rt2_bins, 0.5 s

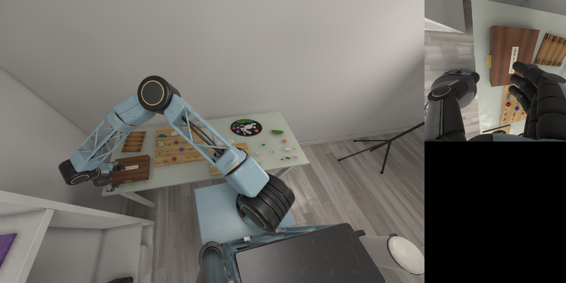R 393 681 179, 25 -1 -97, 97 -4 25, 67, tips 0 -46 176, 30 44 178, 0 44 178, -30 44 178. Base. Head -12 57. Camera 8 190 989, 53 -11 -84, -20 -98 0

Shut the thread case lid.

1 128 128 128 128 128 128 142 128 128 128 128 128 128 128 128 128 128 128 128 128 128 128 128 128
